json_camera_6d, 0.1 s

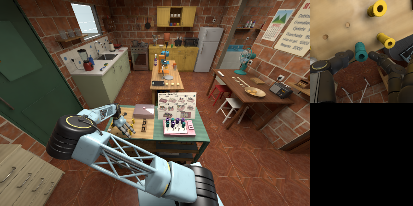R -305 260 983, 8 78 62, 85 28 -46, 33, tips 0 -30 176, 30 121 160, 0 27 178, -30 124 157. Base. Head -15 41. Camera 1766, 0 -76 -65
{"arm": {"position": [-0.305, 0.260, 0.983], "rotation": [0.528, -0.557, 0.641, 0.846, 0.275, -0.457], "gripper": 0.033, "thumb": [0.000, -0.030, 0.176], "index": [0.030, 0.121, 0.160], "middle": [0.000, 0.027, 0.178], "ring": [-0.030, 0.124, 0.157]}, "base": [0.000, 0.000, 0.000], "head": [-0.268, 0.708]}

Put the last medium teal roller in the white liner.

{"arm": {"position": [-0.305, 0.260, 0.983], "rotation": [0.528, -0.557, 0.641, 0.846, 0.275, -0.457], "gripper": 0.024, "thumb": [0.000, -0.026, 0.176], "index": [0.030, 0.125, 0.157], "middle": [0.000, 0.022, 0.178], "ring": [-0.030, 0.124, 0.157]}, "base": [0.000, 0.000, 0.000], "head": [-0.268, 0.708]}
